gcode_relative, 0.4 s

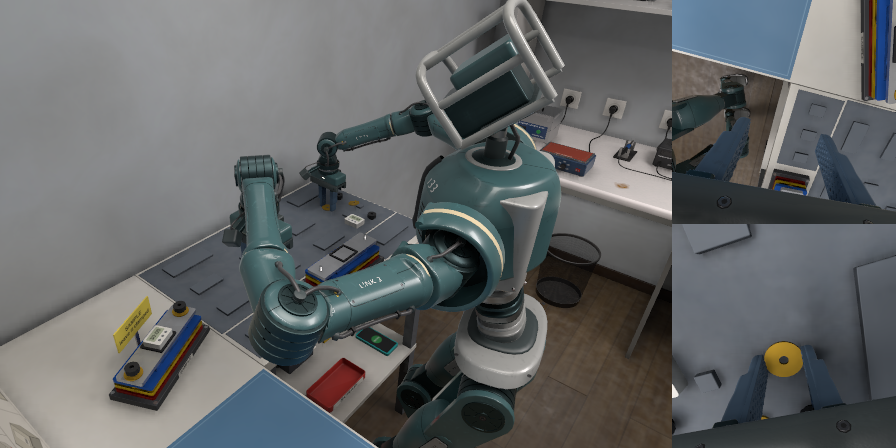R 548 -374 12, 0 0 -100, 96 -29 0, 33. L 365 278 250, 0 0 -100, 98 -22 0, 63. Base. Camera -73 918 849, 35 -77 -54, -91 -42 2

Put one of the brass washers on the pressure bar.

T1 G91 G1 X0.0 Y0.2 Z30.0 A0.1 B-0.2 C-0.1 S30.5
